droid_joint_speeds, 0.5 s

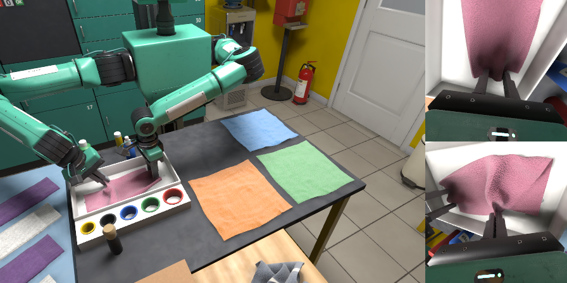R joints 109 85 -116 118 -67 74 17, 428 -381 36, -8 43 -90, 16 -89 -44, 3. L joints 103 -14 -108 84 -74 71 12, 441 -223 21, 0 -1 -100, -99 -14 0, 31. Torso joints 503. Base. Camera 1124 -344 667, -70 37 -61, 46 89 1

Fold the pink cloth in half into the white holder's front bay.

[0.00, 0.00, 0.00, 0.00, 0.00, 0.00, 0.00, 1.00, 0.00, 0.01, 0.00, -0.01, -0.01, 0.00, -0.02, 0.84, 0.000, 0.000, 0.000, 0.000]
